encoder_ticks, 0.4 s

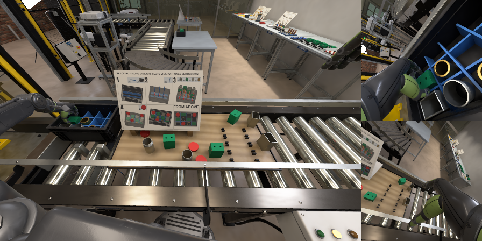R joints 138 64 -91 107 -82 98 -136, 404 -293 436, 0 0 -100, 100 0 0, 96, tips 15 -12 123, 21 106 124, 4 106 125, -13 107 122, -28 104 102. L joints 76 79 -91 56 94 -39 -19, 464 707 62, -7 22 -97, -99 -15 3, 29, tips 15 -17 124, 15 -76 125, 6 -45 63, -10 -43 55, -22 -42 51. Torso joints 463. Base. Head 10 47. Camera 101 16 558, 67 12 -73, 17 -98 0
3623,2778,1015,3271,1111,3158,499,96,15,-12,123,21,106,124,4,106,125,-13,107,122,-28,104,102,2912,2947,1011,2680,3122,1604,1835,29,15,-17,124,15,-76,125,6,-45,63,-10,-43,55,-22,-42,51,463,0,0,2048,2162,2582

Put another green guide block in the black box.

3623,2778,1015,3271,1111,3158,500,96,15,-12,123,21,106,124,4,106,125,-13,107,122,-28,104,102,2923,2951,1016,2686,3112,1590,1839,29,14,-16,124,15,-77,125,6,-45,63,-10,-44,55,-21,-42,51,463,0,0,2048,2162,2582
